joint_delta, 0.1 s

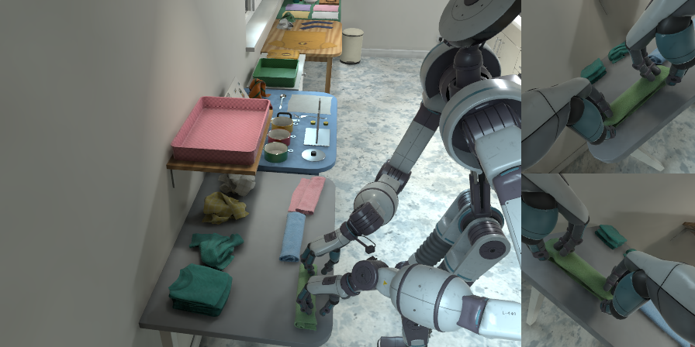R joints 29 8 -69 111 -22 -87 57, 437 206 787, 13 -1 -99, 98 18 12, 21, tips 21 37 153, 30 78 154, 6 79 154. L joints -17 63 -8 126 13 -39 45, 435 367 786, 12 1 -99, -98 17 -12, 20, tips 21 -38 154, 30 -78 154, 6 -78 154. Torso joints 535. Base. Camera 456 1285 1892, 13 -82 -56, -99 -15 -1

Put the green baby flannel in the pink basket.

R503497505501510494494506t500496500i500504500m500504500 L507508496502513493500506t500504500i500497500m500497500 B500500500
